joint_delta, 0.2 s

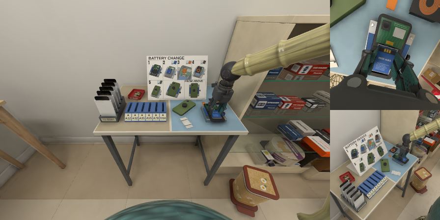R joints 163 38 7 121 -52 -51 38, 611 -364 51, 7 -1 -100, -12 -99 0, 45. Torso joints 458. Base. Camera 135 -11 468, 77 -10 -63, -12 -99 0

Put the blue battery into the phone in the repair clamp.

R497495500501498502503510 B500500500
